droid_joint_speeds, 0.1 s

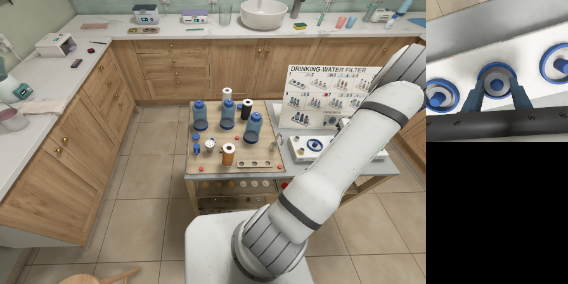R joints 52 43 90 0 47 -38, 426 -472 65, 0 1 -100, 26 97 1, 41. Torso joints 499. Base. Camera -2 142 703, 60 -6 -80, -10 -100 0

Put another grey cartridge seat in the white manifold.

[0.00, 0.00, -0.01, 0.00, 0.00, 0.00, 0.49, 0.000, 0.000, 0.000, 0.00]
